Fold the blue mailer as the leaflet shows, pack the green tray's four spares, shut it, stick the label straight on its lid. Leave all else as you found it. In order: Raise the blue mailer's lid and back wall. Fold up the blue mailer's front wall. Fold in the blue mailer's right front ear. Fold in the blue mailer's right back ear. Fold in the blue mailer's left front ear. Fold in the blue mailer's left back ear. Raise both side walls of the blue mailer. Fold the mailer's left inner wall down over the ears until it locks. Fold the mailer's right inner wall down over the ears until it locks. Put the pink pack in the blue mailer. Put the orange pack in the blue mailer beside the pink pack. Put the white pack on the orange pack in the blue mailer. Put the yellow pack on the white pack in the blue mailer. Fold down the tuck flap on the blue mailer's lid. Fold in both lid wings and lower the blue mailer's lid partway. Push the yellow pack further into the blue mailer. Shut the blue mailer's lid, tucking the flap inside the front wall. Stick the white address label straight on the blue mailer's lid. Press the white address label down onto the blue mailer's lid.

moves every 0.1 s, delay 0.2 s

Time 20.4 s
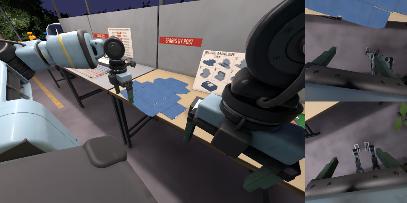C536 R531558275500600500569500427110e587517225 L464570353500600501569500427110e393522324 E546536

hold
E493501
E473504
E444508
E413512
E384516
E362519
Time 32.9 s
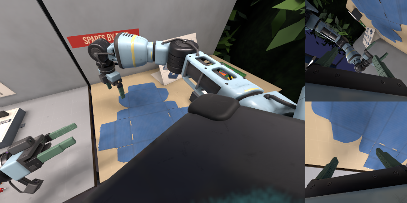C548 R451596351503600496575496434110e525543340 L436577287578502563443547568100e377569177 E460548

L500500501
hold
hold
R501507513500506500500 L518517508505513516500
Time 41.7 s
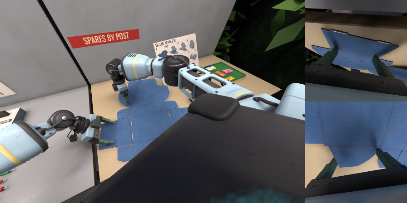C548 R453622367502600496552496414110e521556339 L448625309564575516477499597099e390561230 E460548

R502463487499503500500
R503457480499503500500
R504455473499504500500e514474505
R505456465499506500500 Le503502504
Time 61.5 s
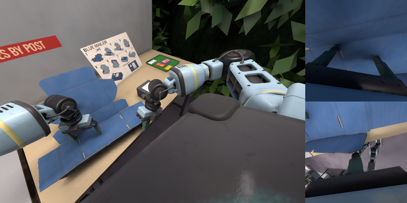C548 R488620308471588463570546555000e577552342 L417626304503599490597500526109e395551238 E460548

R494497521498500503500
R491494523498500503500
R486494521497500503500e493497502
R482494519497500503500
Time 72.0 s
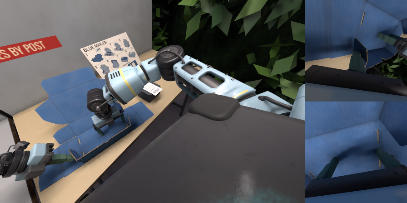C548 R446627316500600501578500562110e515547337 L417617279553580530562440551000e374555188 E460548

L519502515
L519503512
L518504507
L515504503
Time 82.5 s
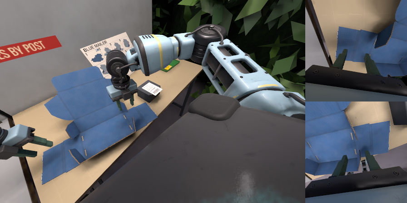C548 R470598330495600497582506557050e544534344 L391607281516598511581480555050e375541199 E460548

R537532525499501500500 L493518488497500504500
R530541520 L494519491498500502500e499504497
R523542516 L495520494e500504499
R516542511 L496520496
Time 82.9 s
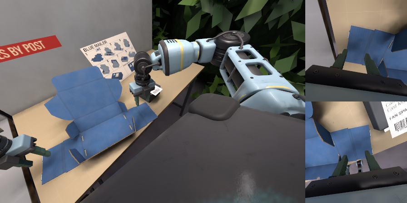C548 R488606341493600495583509555050e565538345 L388614275507600505582491556050e375542197 E460548

R510538507 L496519497
R506525503 L498514498
hold
hold
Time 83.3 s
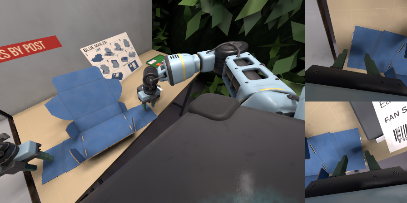C548 R494624345494600495583508555050e571546344 L386623273507600504582492556050e375546197 E460548

R500500500
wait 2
R500500499
R500500498
hold
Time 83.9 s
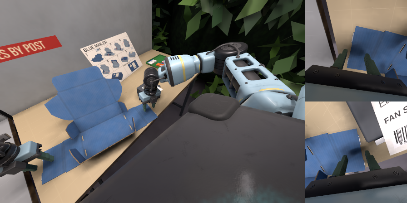C548 R494624345493600495583508555050e571546344 L386623273507600505582492556050e375546197 E460548

hold
hold
R500509499 L501509499
R499517498 L502517499
R500514499 L501514499
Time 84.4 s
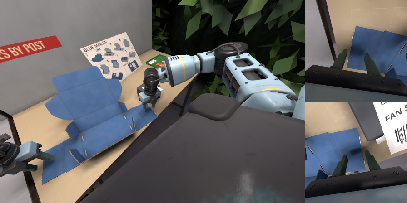C548 R494624345493600495583508555050e571546344 L386623273507600505582492556050e375546197 E460548

R500505500 L500504500
hold
hold
R498503498 L502503502
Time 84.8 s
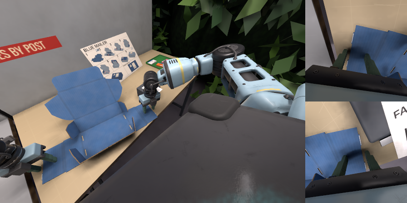C548 R494628345494600496583508555050e569548345 L386627273506600505582492556050e375548198 E460548

R495501497 L504502503
R493501496 L506502504
R493501495e496498501 L507501505
R494501496e495497501 L507501505
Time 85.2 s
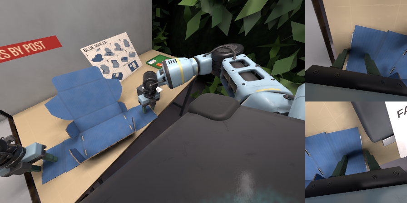C548 R493628344494600496583507555051e569548344 L387627273506600504582493557050e375548198 E460548

R495501496 L506502504
L506501504
hold
R495500496
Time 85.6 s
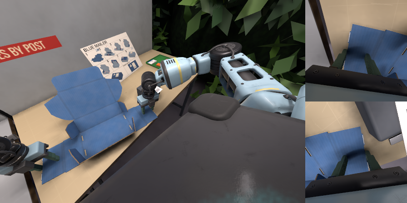C548 R492628343495600496583506555052e567547345 L388627274505600504582494557052e375548200 E460548

hold
R495501496
R495502496 L506503504
R495503496 L506504504
R495502496 L506502504
R495499496 L506500504
R495498496499500501500 L506499504501501499500
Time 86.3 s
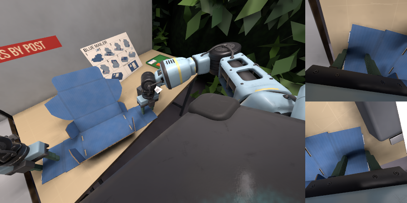C548 R492628344495600497583506555052e566547345 L388627274505600503582494557052e375548200 E460548

R495496496501500499500 L506497504500501501500
R494494496502499497500 L506494504498501504500
R494492496503499495500 L507493504496500506500
R494491496505500493500 L507491505495500508500
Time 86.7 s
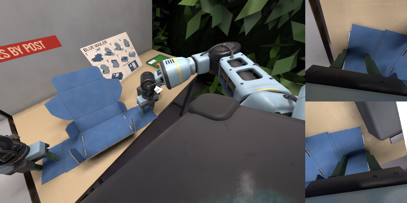C548 R492627343498600498584503555052e565546345 L388626274503600502583497556052e375547201 E460548

R493489495507500491500 L508489506494501509500
R491488494506499492500 L509488507495501507500
R489487493503499496500 L511487508498501504500e506488516
R487485492497500504500 L513486509503500496500
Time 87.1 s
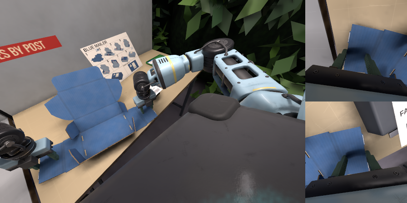C548 R491623343513599509583484554052e555543346 L389622275487599491582516556052e378542210 E460548

R485485490492499511500 L515485511508500489500
R483486489490499515500 L517487512510501485500
R482488488489500516500 L518489512511501484500
R482493488492500513500e509500499 L519494513508501487500
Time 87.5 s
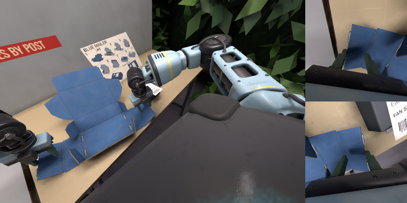C548 R488617341511599507583487554053e555541346 L391616277489599493582512556052e378539209 E460548

R484498489495499508500 L516499511505501492500
R494505496 L507506505503501495500
R505512504497500503500 L495512497
R510516507 L490516494
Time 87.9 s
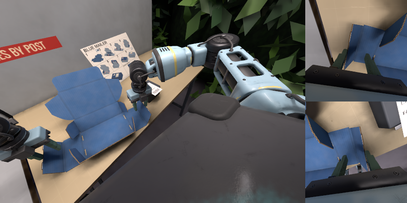C548 R482611338495600498583505555051e559540346 L397610281504600503583495556051e376540206 E460548

R511516507 L489517493
R510512507496499505500 L490514493503500494500
R510508507495499507500 L490509493505500492500
R510506508495500508500 L490506493506500492500
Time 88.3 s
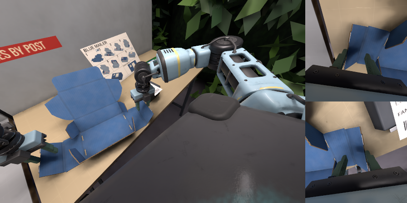C548 R487614340495600497583506555051e564542345 L392613278504600504583495556051e375541202 E460548

R511506507495501507500 L490506493505500493500
R510510506495501507500 L491510494504500493500
R506513505496500506500 L494513496504500493500
R498510499497500505500 L502510501504500495500
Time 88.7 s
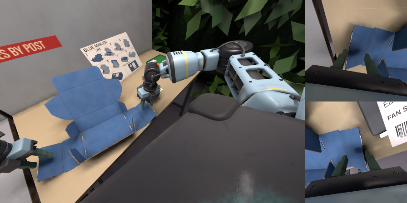C548 R492618343484598489582519554050e576546343 L388617274516598511581481555050e374546193 E460548

R489503492497500504500 L511504507502500496500
R482496487499500501500 L518496512500500499500
R479491486502500497500 L521491515498500503500
R476490484504500494500e467489508 L523490516496500506500e504487526
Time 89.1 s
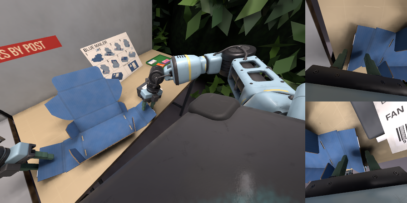C548 R490621342477596485580527553050e575548343 L390620275523596515580473554050e374549193 E460548

R477493484505500492500 L523493516495500508500
R480495486506499491500 L519495513495500509500
R485497490505500492500 L514497510495500508500
R492499495503500495500 L508500505
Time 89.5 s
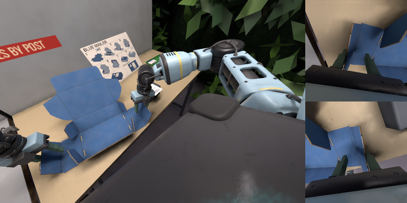C548 R482616336485598490582518554050e564544345 L398616281515598510582482555050e376544202 E460548

L503500502499500501500
hold
hold
R502501501500500501460 L498500499500500500460
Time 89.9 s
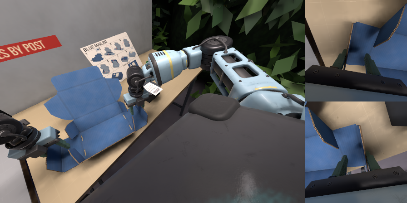C548 R478615334493600495583509555050e556542346 L402615283507600505582491556050e378542208 E460548

R505501503500500500460 L495500497500500500460
R508501505500500500460 L493501495500500500460
R508501505500500500466 L492501495500500499467
R506502504 L493502496
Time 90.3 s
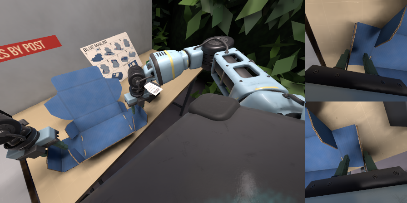C548 R479616335493600495583509555034e557542346 L401615282507600505582492556033e377542208 E460548

R503502501 L497502498
R498501498
hold
hold
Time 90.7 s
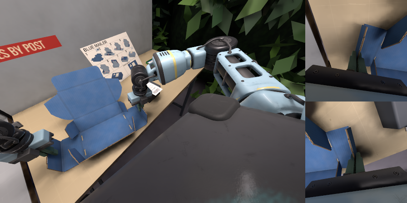C548 R483616337494600496583507555002e560542345 L397615280506600504583493556002e377542206 E460548

R497497498 L504497502501500499500
R496492497499500501500 L505492503501500500500
R494487496500500500500 L506487504500500500500
R493483495501500499500 L507484506500500501500
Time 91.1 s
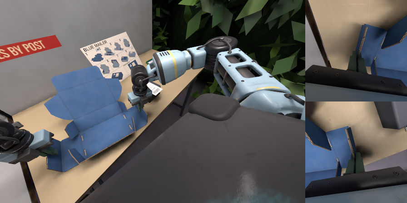C548 R483616337494600496583507555002e560542345 L398615280506600503583493556002e377542206 E460548

R490479493501500498500 L510480507499500502500
R487477491501500498500 L513477509499500502500
R484478489501500498500e482485499 L516477511500500501500
R482479488e479485498 L518479513500500500500e508486515
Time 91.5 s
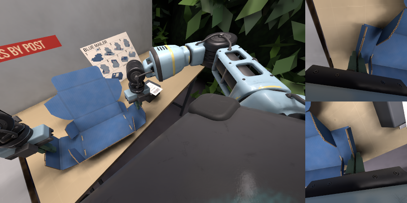C548 R481609335498600499583502555002e556539345 L400608282502600501583498556002e378538209 E460548

R479482486 L520483515
R477486485 L522486516501500500500
R478492485 L522491515
R479496485 L521495514
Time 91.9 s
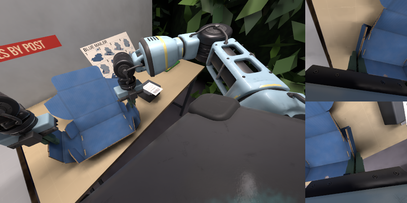C548 R472599330500600500583500555002e545532344 L408599287500600499583500556002e382532217 E460548

R483499488 L516499512
R488500492 L512500509
R494500495 L506500505
R499500499 L501500501
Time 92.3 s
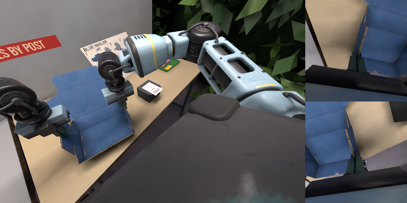C548 R465598325500600500584500555002e538532343 L416597292500600499583501556002e385531222 E460548

R508500505 L492500495
R516500511 L484500489
R523504515 L477504485
R524507515e525502503 L477507484
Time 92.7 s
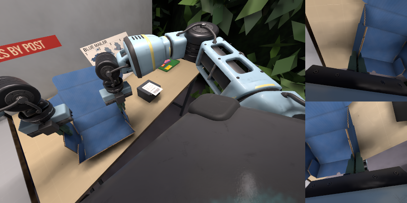C548 R465598325500600500583500555002e538532343 L416597292500600500583500555002e385531223 E460548

R516506510 L485505490
L495502497
hold
L499500500
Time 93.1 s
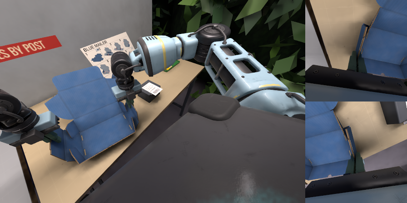C548 R473600330499600500583501555002e548533345 L407599287501600500583499555002e381533215 E460548

R500500500500500499540 L499499500500499501540
R502490501500500500540 L498493499500499500540
R504474503500500500540 L496484497500500500540
R502468503500506500540 L494477496501500500540
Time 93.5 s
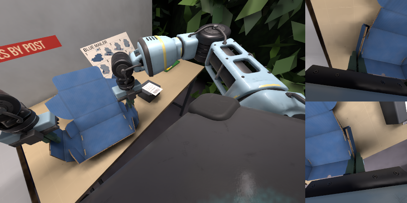C548 R473600330500600500583500555009e547533345 L407599287500600500583500556006e381533215 E460548

R497476500500516499540 L495478496e500487494
R494486499499529498540 L491485494501500498500
R493493500499542497540e489490497 L485494490503500494500
R492497500499549496529e488491497 L478501485506500491500
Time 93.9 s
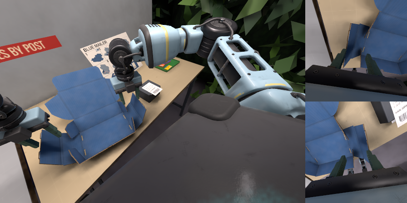C548 R473589331500600500591500541074e548528344 L405590285500600501583499556060e380528211 E460548

R492498499499550496500e488493497 L474506482507500489500
R492500499500550497500e491496498 L473507482507500489500
R493501500500550497500e490494497 L475506483507500490500
R494504500499546497500 L480509486506500492500
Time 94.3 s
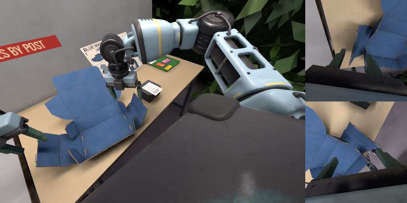C548 R470587331504600497596495471110e543525343 L395591279514599509582483555060e375534196 E460548

R493504500500540498500 L485510490505499493500
R495516501500527499500 L491517493502500496500
R495526503500512500500 L496520497
R497525503 L499518499500500500500
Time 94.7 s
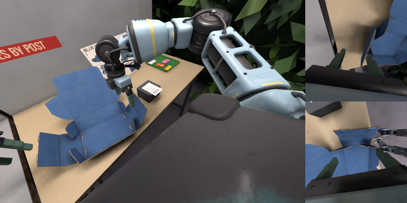C548 R467589331505600494563492423110e540524342 L387595274524595517579470554060e374539188 E460548

R498512502
R499502500
hold
L500500500
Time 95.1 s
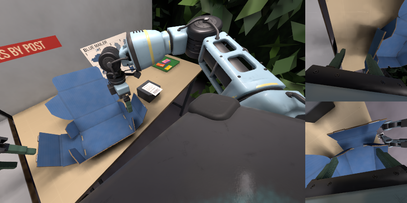C548 R466597332505600493555492417110e538528343 L386601273526595517579469553060e373542186 E460548

hold
R499503500 L500502501500500499500
R497513500 L502507502501500498500
R495522500 L503512503503500496500
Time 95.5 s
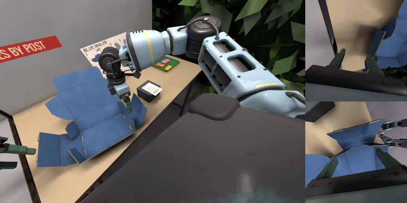C548 R466597332504600493555492417110e538529343 L386601273526595518579469553060e373542186 E460548

R496523500e492508500 L504514504503500495500
R498517499 L504514504503500496500
R502509496 L505514504503500496500
R506507493 L504513503503500496500
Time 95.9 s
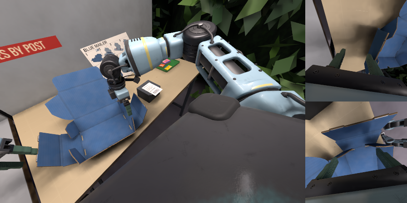C548 R464605332505600493555492417110e536532343 L388606274531593521577463552060e373546186 E460548

R507506491 L502509502
R506506491 L500502501501500499500
R506506491
R506506492 L500500500
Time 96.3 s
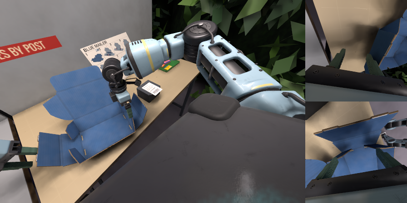C548 R465606330503600495555494417110e537531343 L389610275535591523575458551060e373548186 E460548

R504507495501500500500
R501507498503500502500
R500507499503500502500
R500507499501499501500
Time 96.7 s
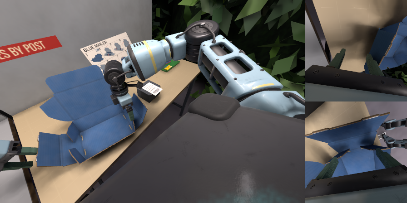C548 R467607327502600497555496416110e538531343 L389610275535590524575457550060e373548186 E460548

hold
R501507499500500500500
hold
hold
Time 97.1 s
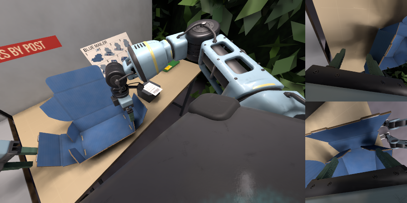C548 R467607327500600500555500417109e538531343 L389610275535590524575457551060e373548186 E460548

L508500506501500498500
L516499512503500495500
L521498515504500495500e500501509
L523497516503500496500
L524496517502500496500
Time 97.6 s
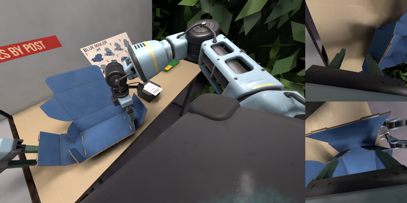C548 R467607327500600500555500417109e538531343 L392610278538589526573454550060e373549187 E460548

L522495516502500496500
L514497510
L505499503501500499500
hold
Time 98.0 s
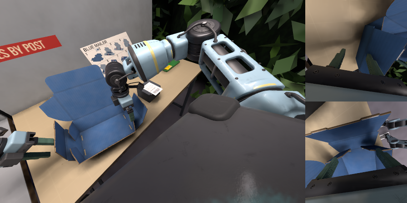C548 R467607327500600500555500417109e539531343 L402607284544585529571448548060e374549192 E460548

hold
R499509498500500500460
R497511496500500500460
R496513495500500500460
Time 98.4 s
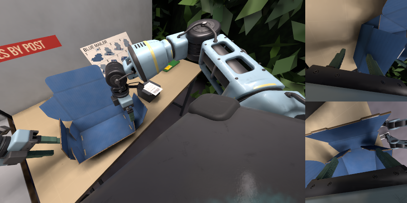C548 R467607327500600500555500417109e539531343 L404607285544584530570447547060e374549192 E460548

R496513496500501501460
R496513496500501501462
R496512496
R497510496
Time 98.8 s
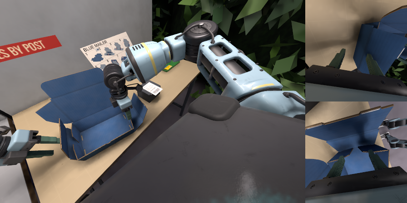C548 R465609326500600500555500416054e536532343 L404607285545584530570446547060e374549192 E460548

R499508497
R500508498
hold
hold
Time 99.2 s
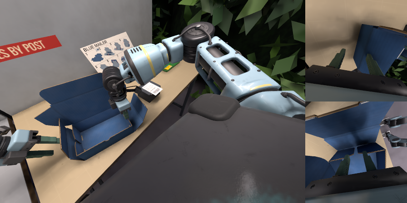C548 R464610325499600500555501416038e535533343 L404607285544585530570447547060e374549192 E460548

L510500508
R502508499500500499500 L520500515500500501500
Re497500499 L524502519502500502500
L523505519505500503500
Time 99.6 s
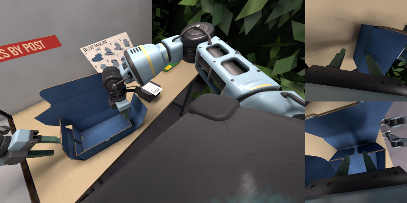C548 R464610325499600500555501416038e535533343 L405607286544584530570446547060e374549194 E460548

L520507519508500505500
L517509517508500507500
L510510514506500510500e502494511
R502508499 L504511510504499514500
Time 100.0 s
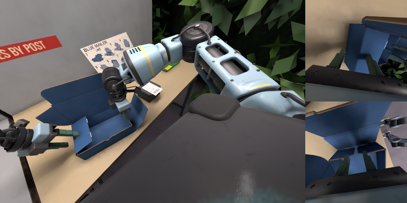C548 R463611325499600501555501416038e534532343 L414609294540584536573447544060e375550200 E460548

L499511506503497518500
L497511504502496520500
L495511502500494521500
L493510500499493522500
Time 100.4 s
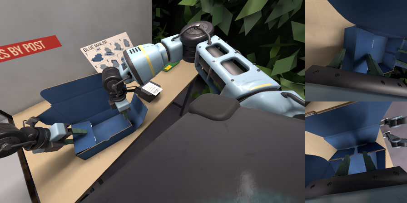C548 R463610325499600501555501416038e534532343 L417613298519588543582462542061e377545207 E460548

L491509499499492522500
L491508499500492521500
L493506499501494517500
L493505498502496511500
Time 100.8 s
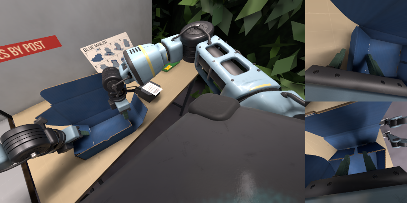C548 R463610325499600501555501416038e534532343 L414617297486589543585489551061e380543216 E460548

L495504498501498506500
L498502499500499502500
hold
hold
